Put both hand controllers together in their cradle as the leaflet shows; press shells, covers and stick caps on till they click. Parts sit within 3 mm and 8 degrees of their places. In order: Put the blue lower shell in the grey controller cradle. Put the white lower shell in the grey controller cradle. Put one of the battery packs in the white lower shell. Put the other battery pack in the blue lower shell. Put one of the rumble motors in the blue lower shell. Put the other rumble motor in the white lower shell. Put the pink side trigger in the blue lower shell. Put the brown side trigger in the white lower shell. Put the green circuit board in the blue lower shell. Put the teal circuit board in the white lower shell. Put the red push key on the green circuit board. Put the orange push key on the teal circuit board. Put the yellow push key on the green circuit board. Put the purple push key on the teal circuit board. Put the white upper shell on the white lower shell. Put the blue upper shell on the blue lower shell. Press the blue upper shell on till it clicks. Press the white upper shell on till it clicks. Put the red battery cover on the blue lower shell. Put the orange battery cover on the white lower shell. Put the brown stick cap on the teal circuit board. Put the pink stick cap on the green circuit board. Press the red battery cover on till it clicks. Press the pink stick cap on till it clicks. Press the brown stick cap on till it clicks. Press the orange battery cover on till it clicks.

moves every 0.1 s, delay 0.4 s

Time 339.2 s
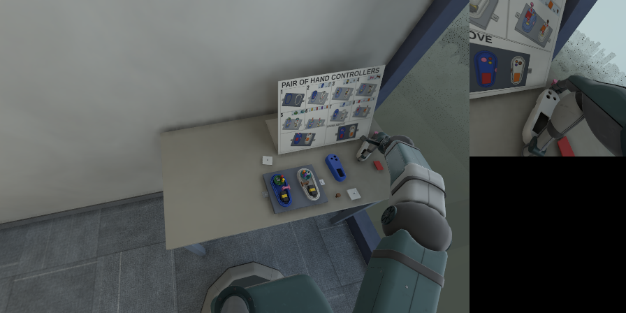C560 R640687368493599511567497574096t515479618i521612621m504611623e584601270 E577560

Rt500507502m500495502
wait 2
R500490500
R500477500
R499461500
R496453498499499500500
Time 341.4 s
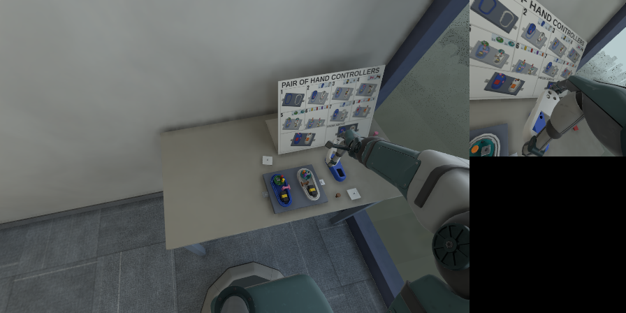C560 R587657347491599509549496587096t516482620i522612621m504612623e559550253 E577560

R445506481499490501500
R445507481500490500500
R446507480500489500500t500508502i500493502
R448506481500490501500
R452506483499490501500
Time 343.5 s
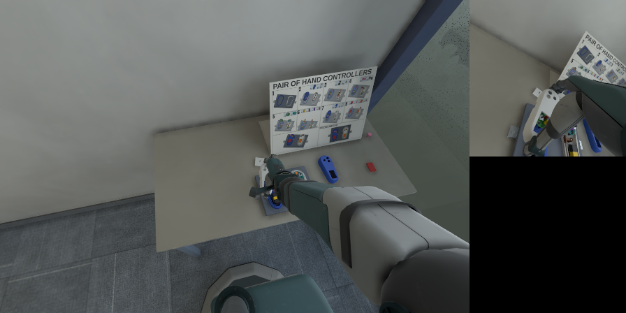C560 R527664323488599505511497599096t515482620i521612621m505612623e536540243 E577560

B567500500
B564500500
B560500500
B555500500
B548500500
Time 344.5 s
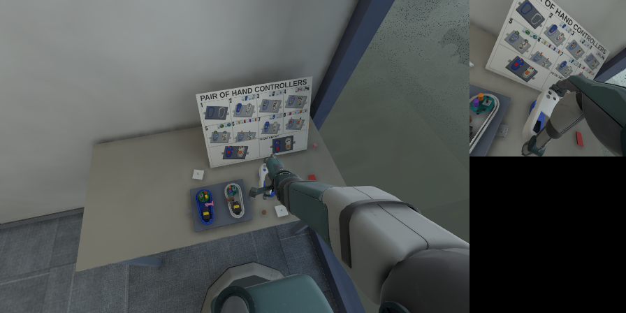C560 R526664323487599505511497599096t516482620i521612621m505612623e535540243 E577560

R497499499 B500500500
R489497496500497500500
R479494491500495500500
R463491485500491500500
R452489482500488500500
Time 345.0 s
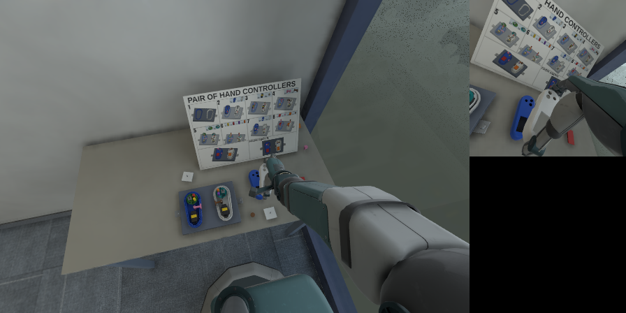C560 R526664323488599505511497599096t516482620i521612621m505612623e536540243 E577560

R446493479500487500500
R443499478500486500500
R446510480500487500500
R455520483500489501500
R472526489500494501500
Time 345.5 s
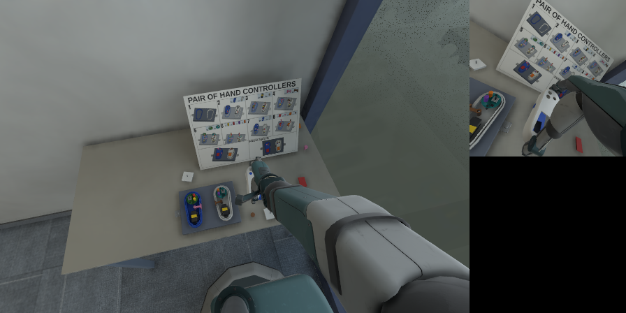C560 R512660318487599503499497600096t516482620i521612621m505612623e531537238 E577560

R488526495
R497517499
R499506499500500500500t498507502
hold
hold
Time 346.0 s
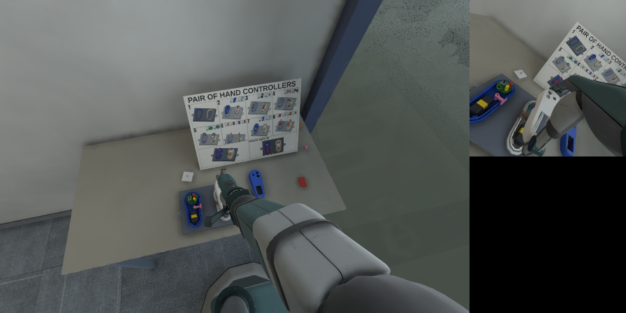C560 R489667309487599501478496598096t516482620i521612621m505612623e522540240 E577560

R500505500
R500510500
R501512501
R501512501
R500510500
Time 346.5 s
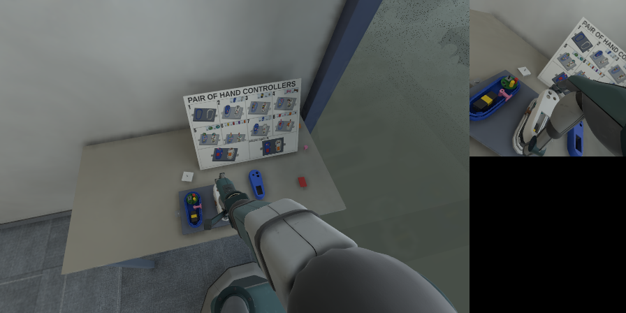C560 R488671308487599501478496598096t515482620i521612621m505612623e520542243 E577560

R500507500
R500506499t500507502
R500505500
R500503500
hold
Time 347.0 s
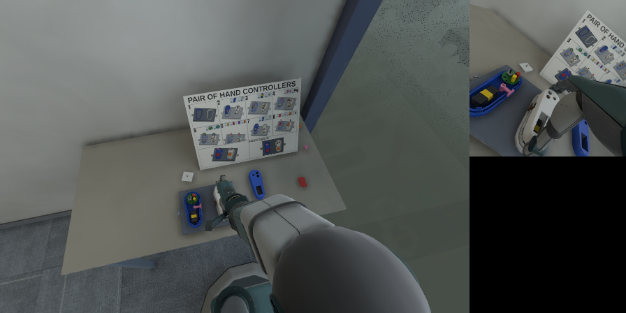C560 R488677309487599501478496598096t515482620i521612621m505612623e518546248 E577560

hold
Rt500506502i499494502m500497500
Rt500502501i500498501m500499500
Rt500499499i500501499m500501499
Rt500497498i500503498m500503498
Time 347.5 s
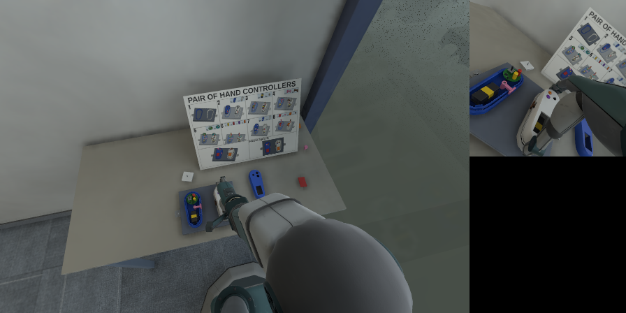C560 R488679309487599501478496598096t515482620i521612621m505612623e518547250 E577560

Rt501495497i500505497m500505497
Rt500496498
Rt500499499i500503497
Rt499501500i500500499
hold
Rm500499500
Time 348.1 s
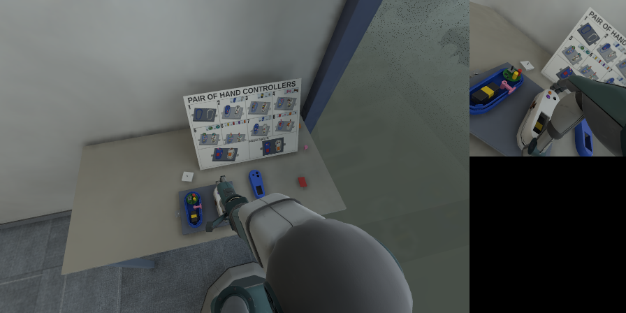C560 R488679308487599501478496598096t516477617i521616619m504616620e518547250 E577560

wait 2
R500490500
R502480501i500499501
R512476507501500498500
R523479514502501496500t500497499i500503498m500504497
R535486522501502494500t499496498
R543494526501502493500
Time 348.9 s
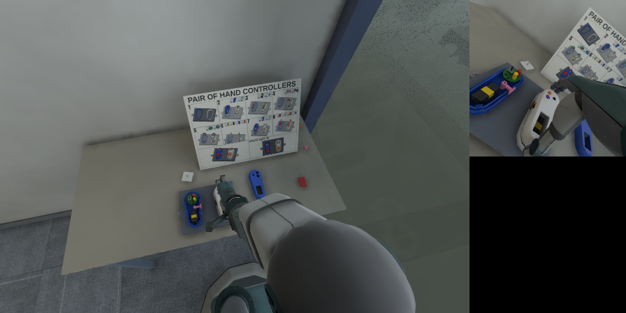C560 R488678308487599501478497598096t515477617i521617617m504617619e518546248 E577560

R546499528501502493500t500499498
R546504528501502493500
R540513524501501493500t501500500
R531521518501499494500
R518524510501498495500
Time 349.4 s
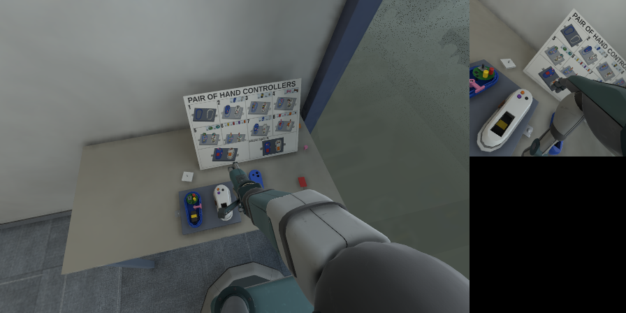C560 R502669317495600503480496598096t514474615i522620616m504621617e526542245 E577560

R507522503501497497500
R502513500500498498500
hold
hold
hold
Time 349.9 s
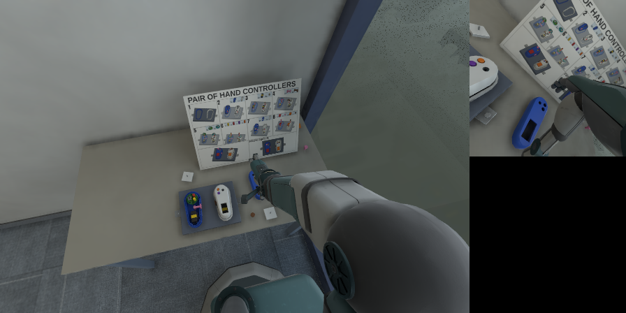C560 R520677328506600504480497598096t515474615i522620616m504621616e531549255 E577560

R500504500t500502502i500497502m500497502
R500509499t500503502m500498501
R500510499t500502501m500498501
R500509500t500503501i500497501
R500510500t500500499i499500500
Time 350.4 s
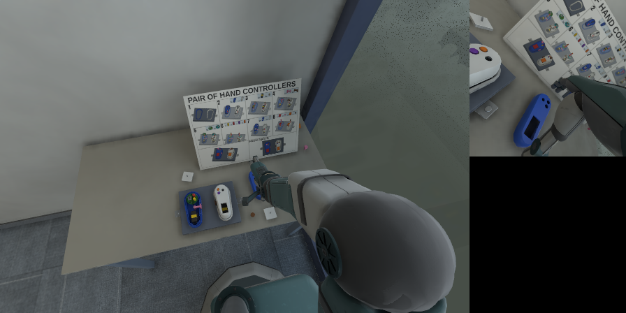C560 R520681328508600504478498598096t515474615i521619616m504620617e531551258 E577560

R500510500t500499500i500501500
R500507500
hold
R500501500
Rt500503501i500493504m500495503
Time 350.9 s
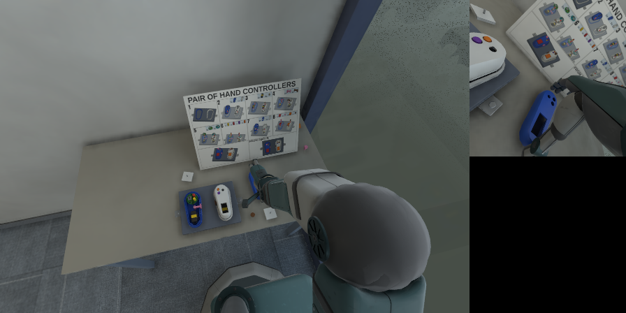C560 R520686328508600504478498598096t515477616i521617618m504618618e531554260 E577560

Rt500506503
Ri500493504m500496503
Rt500502501m500496503
Rt500498498i500499500m500496503
Rm500495503
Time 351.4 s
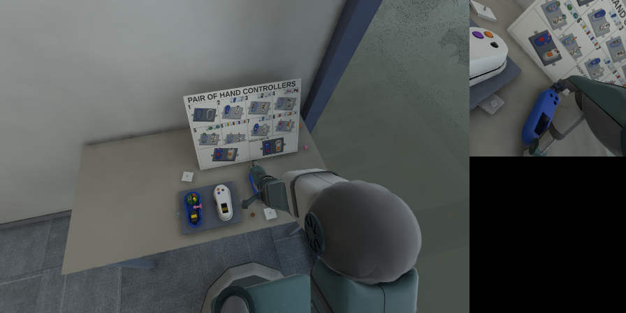C560 R520688328508600504478498598096t515477617i521614620m504616619e531556262 E577560

R500500499m500494503
Rt500501501i500498501m500499500
Rt500505503i500496502m500499499
Rt500508503i500494502m500498499
hold
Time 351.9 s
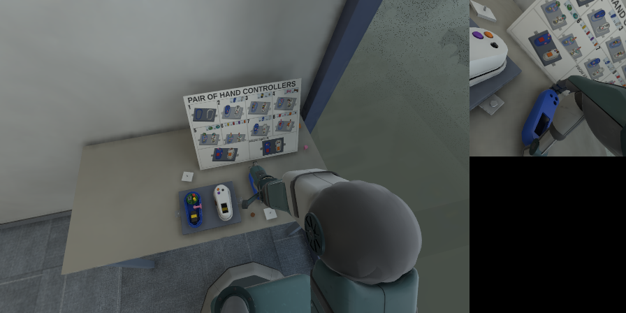C560 R520687328508600504478497598096t515477617i521611621m504610624e531555262 E577560

Rm500496501
Ri499493503
Rm500495502
Rt499503501
R500498500
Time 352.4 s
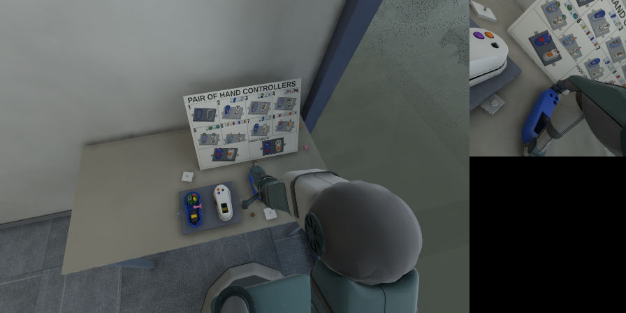C560 R520687328508600504478498598096t516480618i522611621m504611623e531555262 E577560

R500489500
R500476500
R500460499
R500451497
R500454487t498505502i500494502
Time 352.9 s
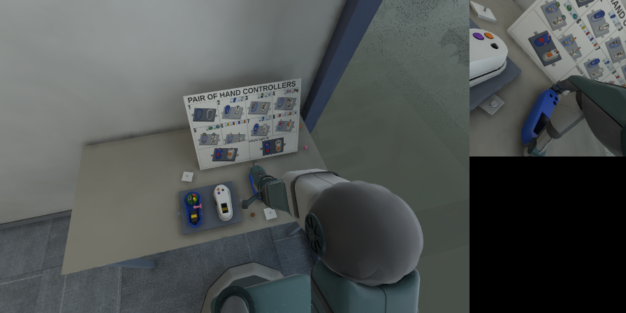C560 R520687328508600504478498598096t516480618i521610622m504610624e531555261 E577560

R500466476
R499485472499499500500
R499500475
R500505486
R500502495
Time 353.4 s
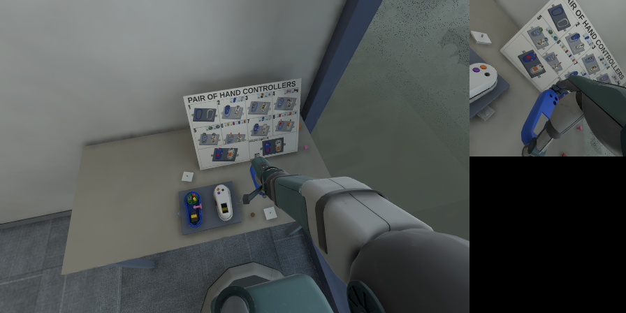C560 R520665324507600505478497598096t515480619i521610622m504610624e532542247 E577560

hold
hold
B499500500
B493500500
B481500500
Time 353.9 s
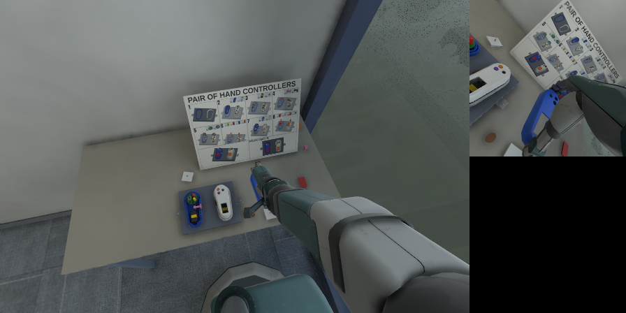C560 R520664316507600504477498597096t515480619i521610622m504610624e533538239 E577560

B468500500
Rt499504501 B456500500
B447500500
B441500500
B438500500
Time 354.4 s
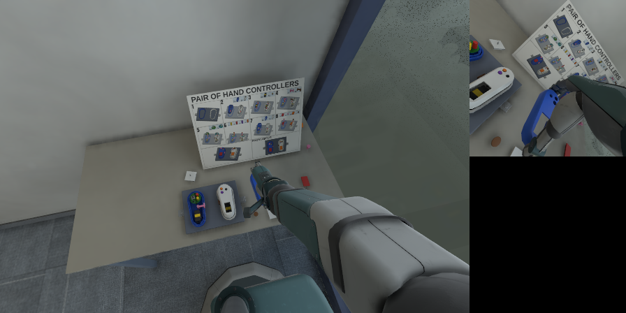C560 R520664316507600504477498597096t515480619i521610622m504610624e534538239 E577560

R500500500 B438500500
B442500500
B449500500
B457500500
B468500500
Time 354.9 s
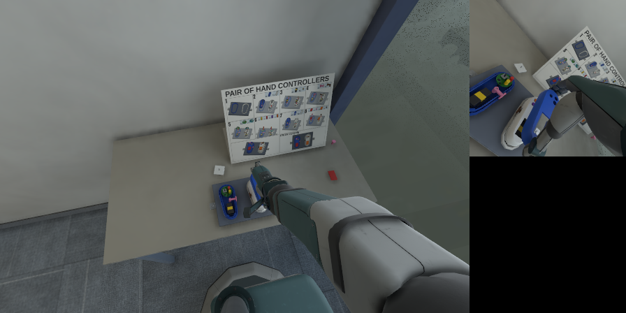C560 R520664316507600504477498597096t515480619i521610622m504610624e536538240 E577560

B482500501
hold
hold
hold
hold
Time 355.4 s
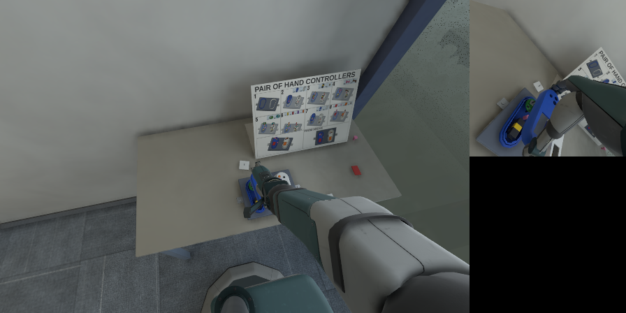C560 R521664316508600504477498597096t515480619i521610622m504610624e535538240 E577560

Rt500503501i499493502m501496500
hold
hold
hold
R499505500
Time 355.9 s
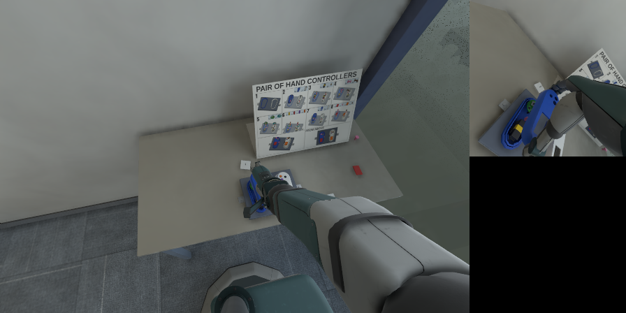C560 R520664316507600504477498597096t515480619i521610622m504610624e533538239 E577560

R499511499
R499517499
R499518500
R500512500
R500504500501500500500
hold
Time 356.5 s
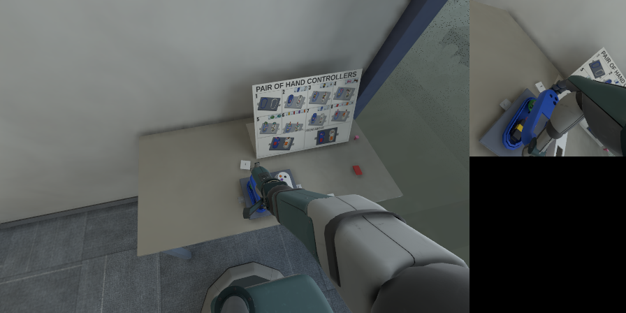C560 R520666316507600504477498597096t515479618i521610622m504609624e532539241 E577560

R500500499
R500501500
R500505500
R500509500
R500512500
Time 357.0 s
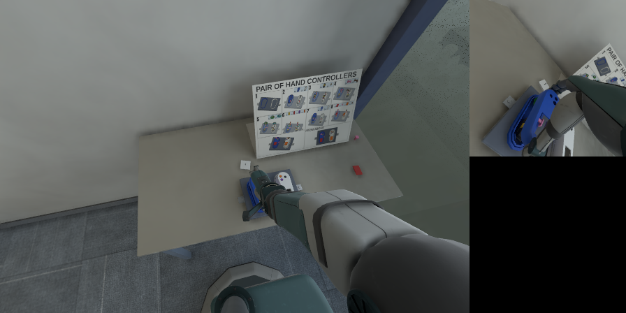C560 R520672316507600504477497597096t515479618i521610622m504609624e532542246 E577560

R500512499501500500500
R500509500
R500507500
R500506500
R500506499
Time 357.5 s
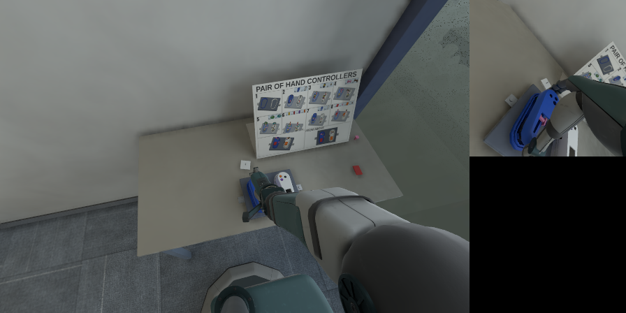C560 R520675316507600504477498597096t515479618i521610622m504609624e531544248 E577560

R500504500
hold
hold
Rt499503501i500495502m500497501
Rt500501500i500498500m500499500
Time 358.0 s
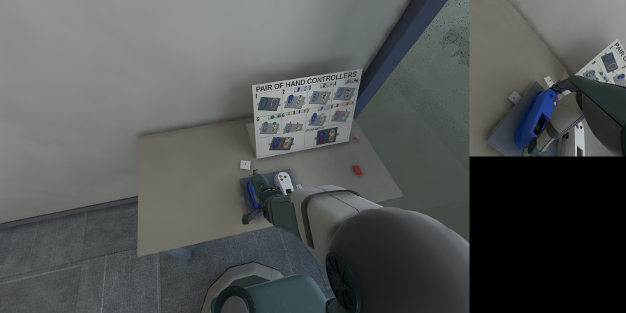C560 R520679316507600505477496597096t515479618i521610622m504610624e531546252 E577560

Rt500499499i500501499m500501499
Rt498497498i500503498m500503498
Rt500496498i500504498m500504498
Rt499497498m500503498
Rt501501500i500503498m500504497
Rt501502501m500503498
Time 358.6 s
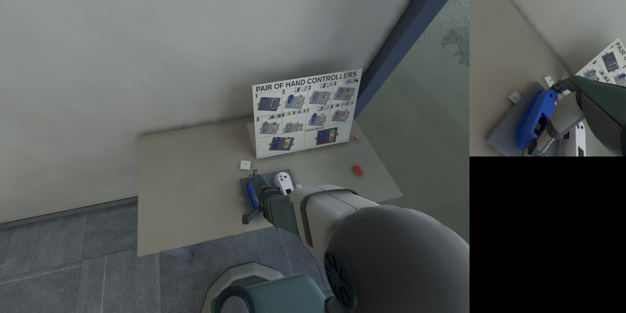C560 R520680316507600505477497597096t515478618i521611621m504611623e531547252 E577560

hold
hold
R500489499
R500478499
R500473499
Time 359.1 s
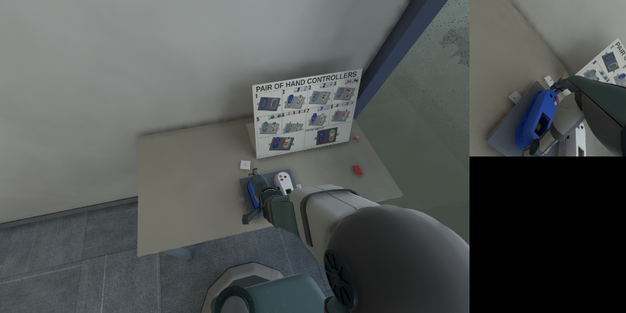C560 R520680316507600505477497597096t515476617i521616618m504616619e531547252 E577560

R500476500t500501500
R500485500
hold
hold
hold
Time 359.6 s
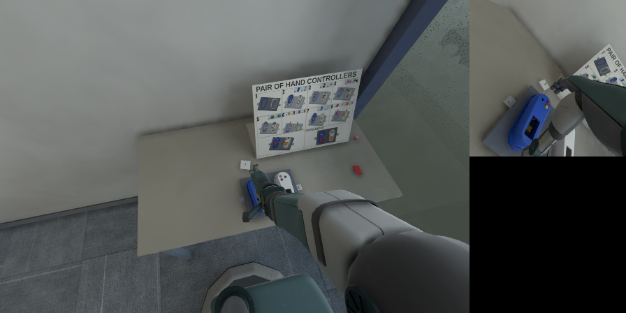C560 R520671316507600505477496597096t515477617i522616618m504617619e532542246 E577560

Rt505503502i500502499m500501500
Rt534525505i501509495m500506499
Rt558556495i503514492m500517496
Rt555584474i504518488m500526490
Rt518593457i504517486m500528484
Rt485572462i502512488
